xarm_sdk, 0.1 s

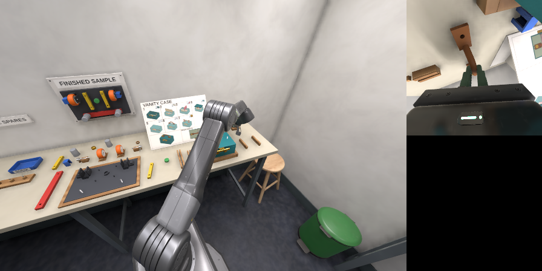R 559 -578 48, 68 18 -71, 9 94 32, 12. Base. Camera -93 -46 613, 69 -38 -61, -48 -87 0
arm.set_servo_cartesian([559.3, -577.8, 48.3, 155.4, 38.9, 158.5])
arm.set_gripper_position(90)
base.move(0.0, 0.0, 0.0)

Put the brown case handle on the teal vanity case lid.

arm.set_servo_cartesian([558.5, -577.2, 73.1, 156.0, 38.7, 153.8])
arm.set_gripper_position(0)
base.move(-0.2, 0.0, 0.0)
